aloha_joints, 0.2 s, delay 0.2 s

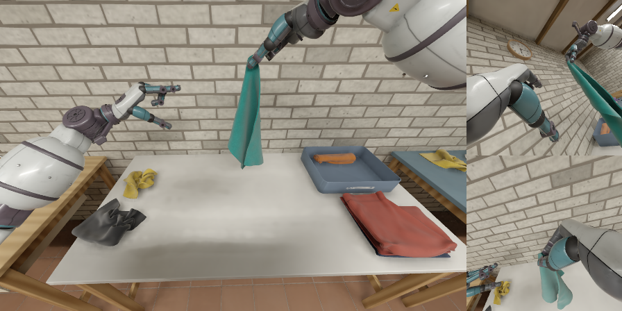R joints 113 50 -65 116 -109 71 -80, 693 -61 1424, 18 69 -70, 96 -26 0, 0, tips 24 48 155, 24 69 156, 9 55 81. L joints 54 53 -21 101 143 -37 -67, 734 214 1280, 43 -81 -41, -20 36 -91, 83, tips 21 14 152, 22 -125 154, 8 -55 93. Torso joints 516. Base. Head 0 38. Camera 176 0 1502, 79 0 -62, 0 -100 0
[0.938, 0.917, -0.374, 1.770, 2.487, -0.650, -1.173, 0.70, 0.021, 0.014, 0.152, 0.022, -0.125, 0.154, 0.008, -0.055, 0.093, 1.978, 0.880, -1.133, 2.027, -1.894, 1.241, -1.403, 0.00, 0.024, 0.048, 0.155, 0.024, 0.069, 0.156, 0.009, 0.055, 0.081, 0.516, 0.000, 0.000, 0.000, -0.001, 0.663]

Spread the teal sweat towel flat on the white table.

[0.938, 0.917, -0.375, 1.770, 2.487, -0.650, -1.173, 0.70, 0.021, 0.013, 0.151, 0.022, -0.129, 0.153, 0.008, -0.055, 0.093, 1.978, 0.881, -1.133, 2.027, -1.894, 1.240, -1.403, 0.00, 0.022, 0.059, 0.151, 0.026, 0.059, 0.153, 0.009, 0.055, 0.081, 0.516, 0.000, 0.000, 0.000, -0.001, 0.663]
